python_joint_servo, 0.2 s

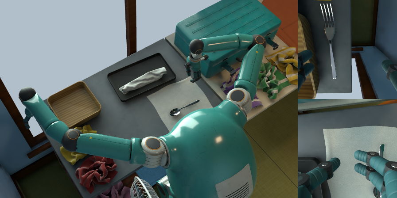R joints 105 83 -60 128 104 -94 -108, 406 -216 882, -3 0 -100, -100 2 3, 22, tips 0 -20 146, 12 19 147, -12 19 147. L joints 107 83 -77 49 -80 91 79, 579 562 869, 0 0 -100, 4 100 0, 110, tips 0 65 146, 12 -63 147, -12 -63 147. Torso joints 351. Base. Camera -403 595 2466, 43 -29 -85, -53 -85 2
right.servo_j([1.837, 1.443, -1.047, 2.233, 1.808, -1.632, -1.879])
right.gripper.move(0.022)
right.move_thumb(0.000, -0.020, 0.146)
right.move_index(0.012, 0.019, 0.147)
right.move_middle(-0.012, 0.019, 0.147)
left.servo_j([1.874, 1.452, -1.351, 0.862, -1.394, 1.596, 1.383])
left.gripper.move(0.110)
left.move_thumb(0.000, 0.065, 0.146)
left.move_index(0.012, -0.063, 0.147)
left.move_middle(-0.012, -0.063, 0.147)
torso.move(0.351)
base.move(0.000, 0.000, 0.000)

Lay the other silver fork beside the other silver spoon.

left.servo_j([1.868, 1.436, -1.354, 0.811, -1.399, 1.587, 1.408])
left.move_index(0.012, -0.063, 0.146)
